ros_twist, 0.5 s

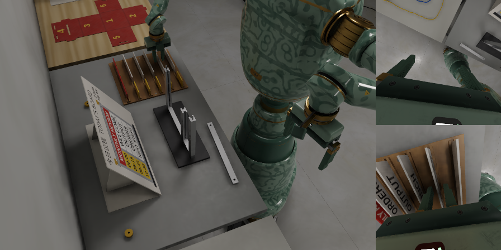R 288 -493 37, 0 0 -100, -98 21 0, 26. L 380 420 440, 0 0 -100, 0 -100 0, 110. Base. Camera 903 705 1155, -35 -54 -77, -84 55 0

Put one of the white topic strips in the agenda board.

right_twist: {linear: {x: 0.000, y: 0.000, z: 0.000}, angular: {x: 0.02, y: -0.01, z: 0.00}}
right_gripper: {position: 0.000}
left_twist: {linear: {x: 0.000, y: 0.000, z: 0.000}, angular: {x: 0.00, y: 0.00, z: 0.00}}
left_gripper: {position: 0.110}
cmd_vel: {linear: {x: 0.000, y: 0.000}, angular: {z: 0.000}}
